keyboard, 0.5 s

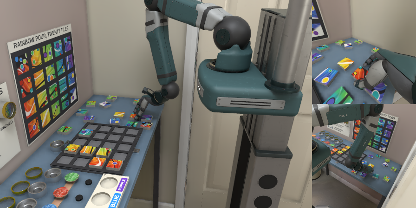R -81 570 1144, -59 81 -8, -14 0 99, 34, tips 15 13 124, 15 80 125, 7 44 75. Base. Camera 593, 1 41 91, 100 -2 0

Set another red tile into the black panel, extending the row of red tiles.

> f5 x8 thumb 0 7 0 index 0 -5 0
